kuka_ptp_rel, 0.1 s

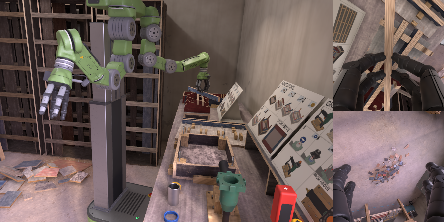R joints 87 -1 57 73 47 -130 19, 105 -722 338, 2 -42 -91, 51 -78 37, 126, tips 18 -74 147, 18 74 147, -18 74 147, -18 -74 147. L joints 45 -7 69 45 50 -134 44, 407 516 228, 3 1 -100, -77 -63 -3, 7, tips 19 11 145, 18 -12 146, -18 -12 145, -18 11 145. Torso joints 831. Base. Camera 663 -1316 571, -27 92 -27, 95 30 4

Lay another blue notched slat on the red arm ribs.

L: PTP_REL {A1 2.90, A2 1.11, A3 -1.71, A4 0.92, A5 0.20, A6 0.43, A7 -7.22}
L: GRIP(0.0)
